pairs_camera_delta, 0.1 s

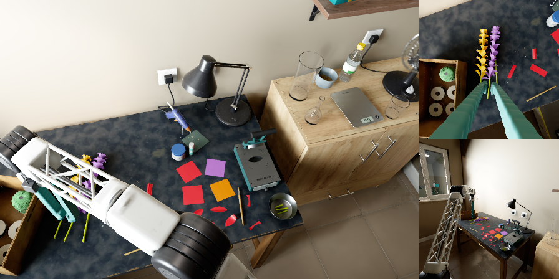R -501 258 1186, -5 57 82, 98 18 -7, 15. Camera 1255, 5 -57 -82

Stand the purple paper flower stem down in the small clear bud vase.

position x=-1 y=+8 z=+11 rotation rx=+0.2 ry=-0.2 rz=+0.1
